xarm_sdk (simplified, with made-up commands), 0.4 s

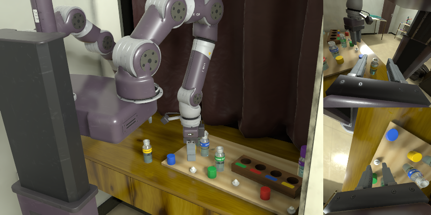R 245 -259 84, -1 0 -100, 92 40 -1, 30. L 309 -24 146, -71 -66 -26, -68 73 0, 56. Base. Camera -734 -704 770, 79 44 -42, 46 -88 -6
right.set_servo_cartesian([244.6, -259.3, 83.8, -179.5, -0.3, 113.4])
right.set_gripper_position(269)
left.set_servo_cartesian([309.4, -23.7, 145.7, 179.6, -75.2, -136.7])
left.set_gripper_position(506)
base.move(0.0, 0.0, 0.0)

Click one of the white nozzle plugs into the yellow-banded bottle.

right.set_servo_cartesian([244.5, -259.8, 84.0, -179.5, -0.3, 113.4])
left.set_servo_cartesian([309.0, -24.2, 73.2, 180.1, -74.6, -136.7])
